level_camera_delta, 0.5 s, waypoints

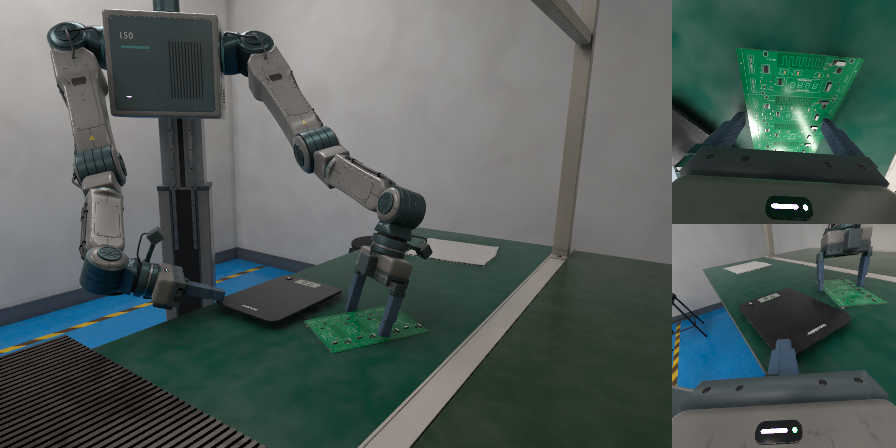R -230 322 858, 87 34 35, 37 0 -93, 0. L 61 335 786, -28 95 -14, 44 0 -90, 110. Camera 353, 0 20 98, 100 -1 0

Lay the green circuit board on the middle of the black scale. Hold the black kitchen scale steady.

R498504501499500502500 L500503501500500500500
